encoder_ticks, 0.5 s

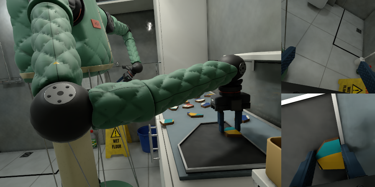R joints 30 44 -44 105 -128 96 124, 695 -289 36, 0 0 -100, 99 14 0, 44. L joints 8 97 -73 141 91 -77 63, 64 433 122, -82 -14 -55, -29 94 20, 110. Torso joints 860. Camera 515 -878 305, -20 96 -20, 98 18 -11
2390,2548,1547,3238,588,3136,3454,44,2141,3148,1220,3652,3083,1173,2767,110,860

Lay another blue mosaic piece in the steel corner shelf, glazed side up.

2394,2549,1550,3244,593,3145,3457,80,2141,3148,1220,3652,3083,1173,2767,110,860
